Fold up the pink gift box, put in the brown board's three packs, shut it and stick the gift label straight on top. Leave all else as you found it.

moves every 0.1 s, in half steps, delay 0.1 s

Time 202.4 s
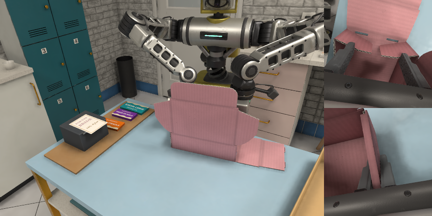C530 R503630423476581447409500541010e467544485 L551617406499600499459498409080e618544426

hold
hold
R496540496498500500510
R496540496498500500505
hold
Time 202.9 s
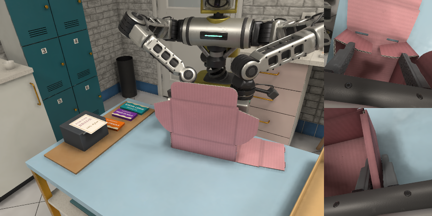C530 R504630423477582447409500541017e467544485 L551617406499600499459499409080e618544426

hold
hold
R496522498498500504493 L504510500
R498510498498500502500 L502496500
R502506498 L500482500500500500500
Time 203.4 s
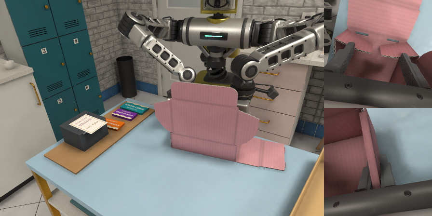C530 R503630423477583449409500541009e467544485 L551616406500600500459500409080e618544427

R500506498 L498470498498506502485
R486506504496500502497 L504482496498534502500e512490504
R470506510 L508498496498566504477e518500502
R462508516 L510506496498580504500e520512500
R460508516 L512506496498582504486e520516500
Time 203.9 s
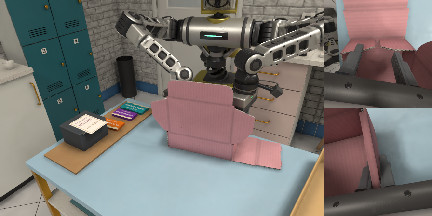C530 R499630425477582448409501541009e463543488 L553613406497600499426497433052e622543427

R460508516e466510524 L512506494498582502500e518514500
R460508516e458520528 L512512494498582502500e516516500
R460508516 L520532492498580504500e520524500
R464510516 L532554486500580504500
R476516510 L548564478500580502500
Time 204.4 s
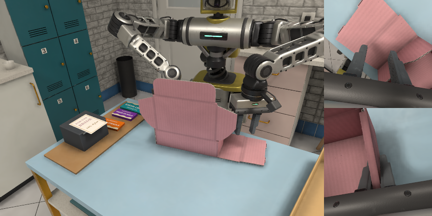C530 R490630429477582448409501541009e456545494 L557618404493600501400493497038e626547428

R488524504 L556558474498574502500
R492526502 L538536482498546502500
L512514494
hold
L498500500500500500500
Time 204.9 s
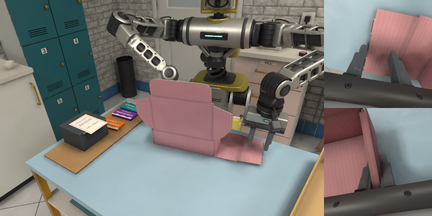C530 R489630430478583449409501541009e454545496 L566627400492600503409492540038e633555428

L498500498
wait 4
L496502498
hold
hold
hold
L498520492500502498500
